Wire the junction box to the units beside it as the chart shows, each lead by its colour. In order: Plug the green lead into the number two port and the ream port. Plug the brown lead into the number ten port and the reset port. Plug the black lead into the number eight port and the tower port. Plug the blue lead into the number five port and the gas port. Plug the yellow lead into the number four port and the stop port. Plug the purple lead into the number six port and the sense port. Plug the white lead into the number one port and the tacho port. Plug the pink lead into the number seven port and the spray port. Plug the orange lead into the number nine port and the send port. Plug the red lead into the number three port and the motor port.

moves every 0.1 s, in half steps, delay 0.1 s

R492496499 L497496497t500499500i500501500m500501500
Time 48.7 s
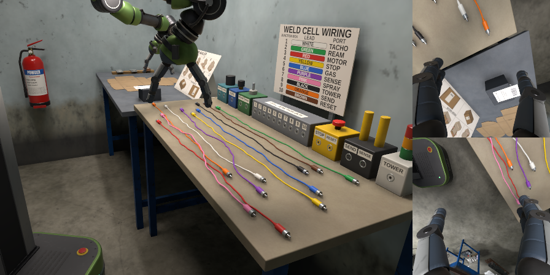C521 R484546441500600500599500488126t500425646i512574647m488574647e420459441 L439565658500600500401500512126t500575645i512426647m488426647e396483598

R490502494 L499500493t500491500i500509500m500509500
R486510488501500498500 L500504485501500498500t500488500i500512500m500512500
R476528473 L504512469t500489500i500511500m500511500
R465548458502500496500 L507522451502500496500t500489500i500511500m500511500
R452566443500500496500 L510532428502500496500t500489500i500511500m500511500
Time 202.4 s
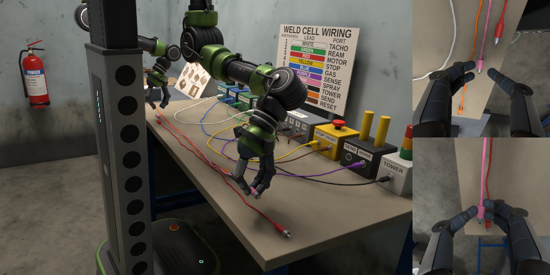C521 R529589409500600500585500552007t500486644i512511645m488510646e497516488 L448591586501600501415501448021t500520645i512482646m488481647e391501561

L499510502
L501520503499500502500
L501528503
L502528504
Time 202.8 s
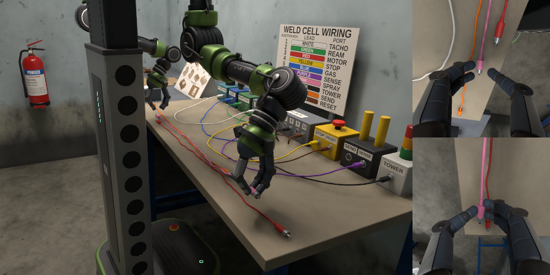C521 R529589409500600500585500552007t500486644i512511645m488510646e497516488 L448593587501600501415501448021t500520645i512482646m488481647e392501561

L502520501499500502500
L500512500
hold
L499502502
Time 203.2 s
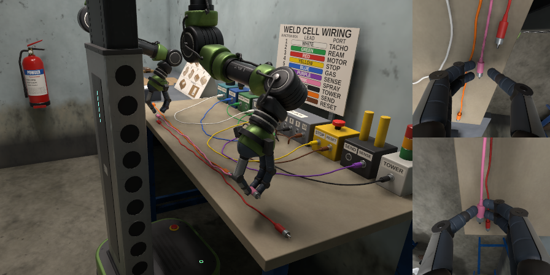C521 R529589409500600500585500552007t500486644i512511645m488510646e497516488 L448596587500600500415500448021t500520645i512482646m488481647e394503562

hold
hold
hold
L496510502
L495520504
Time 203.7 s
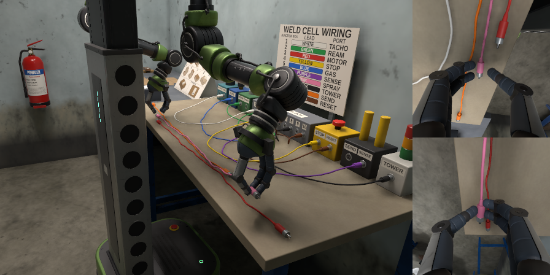C521 R529589409500600500585500552007t500486644i512511645m488510646e497516488 L448596587500600500415500448021t500520645i512482646m488481647e394503562

L495528504
L496530502
L496522500
L494514498
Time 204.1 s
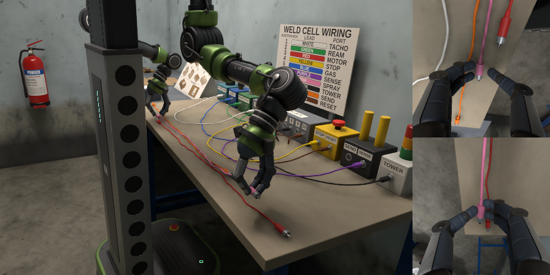C521 R529589409500600500585500552007t500486644i512511645m488510646e497516488 L447600587500600500415500448021t500520645i512482646m488481647e395503561

L494510498
L496512500
L498514499
L500516500
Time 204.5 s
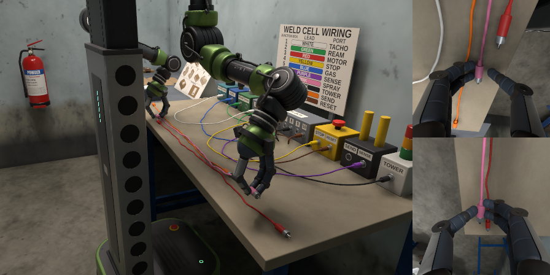C521 R529589409500600500585500552007t500486644i512511645m488510646e497516488 L447602587500600500415500448021t500520645i512481646m488481647e396504561

hold
Lt500496500i500504500m500504500
hold
hold
